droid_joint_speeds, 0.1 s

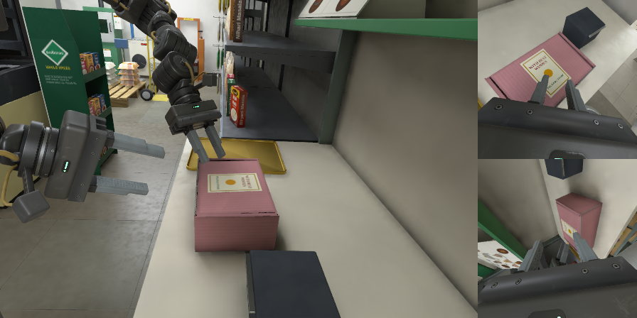R joints 21 21 -82 123 49 -51 -76, 441 13 193, 77 51 -39, -40 -8 -91, 60. L joints 53 54 -86 117 -21 -32 -104, 508 194 141, 53 -47 -71, -67 -75 0, 34. Torso joints 920. Base. Camera 603 -347 405, -6 89 -44, 99 10 6

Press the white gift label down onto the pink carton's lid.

[0.01, 0.01, 0.00, 0.00, -0.02, 0.00, 0.03, 0.46, -0.08, 0.53, 0.09, 0.59, 0.04, -0.38, 0.31, 0.46, 0.000, 0.000, 0.000, 0.00]
